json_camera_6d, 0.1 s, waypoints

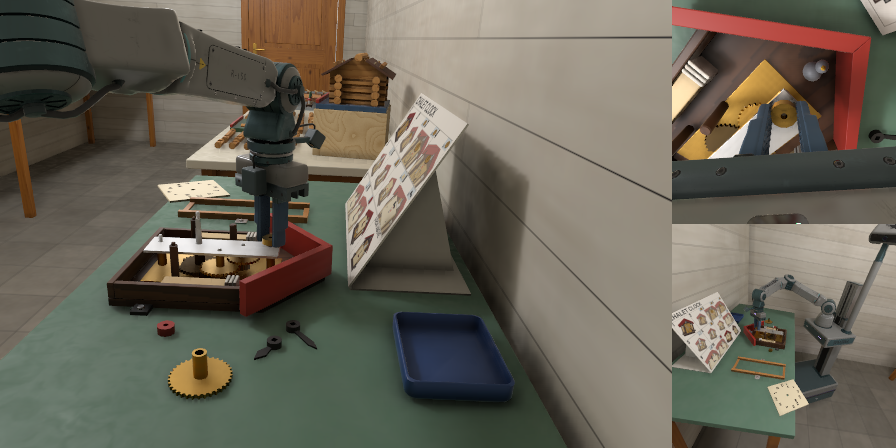R -101 18 784, -5 93 35, 77 26 -58, 24. Base. Camera 1186, 5 -94 -35
{"arm": {"position": [-0.101, 0.018, 0.784], "rotation": [0.636, -0.241, 0.733, 0.770, 0.261, -0.583], "gripper": 0.024}, "base": [0.000, 0.000, 0.000]}

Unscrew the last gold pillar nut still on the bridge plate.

{"arm": {"position": [-0.102, 0.017, 0.783], "rotation": [0.648, -0.236, 0.724, 0.760, 0.264, -0.594], "gripper": 0.039}, "base": [0.000, 0.000, -0.001]}
